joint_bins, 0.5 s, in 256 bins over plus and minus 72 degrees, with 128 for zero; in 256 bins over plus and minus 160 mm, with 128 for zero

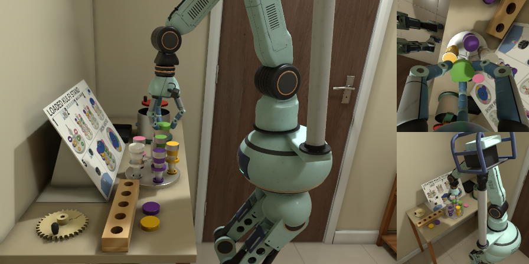R joints -17 8 123 -2 41 28, 357 114 989, 0 2 -100, 99 -17 0, 42, tips 0 -30 146, 25 14 146, -25 15 146. Torso joints 278. Base. Camera 349 1044 1292, -10 -94 -33, -99 9 7

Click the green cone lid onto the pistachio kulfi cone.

152 129 129 133 126 106 49 128 128 128 128 128 128 128 128 128 128 128 128 128
